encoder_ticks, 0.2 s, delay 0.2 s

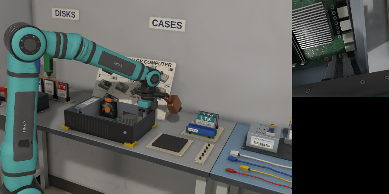R joints 52 0 114 0 66 59, 409 -452 828, 0 0 -100, 93 -37 0, 13. Base. Camera -974 -510 1430, 94 5 -32, 6 -100 5
2645,2052,3340,2049,2801,2723,13,0,0,2048

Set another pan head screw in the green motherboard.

2645,2033,3278,2049,2882,2723,13,0,0,2048
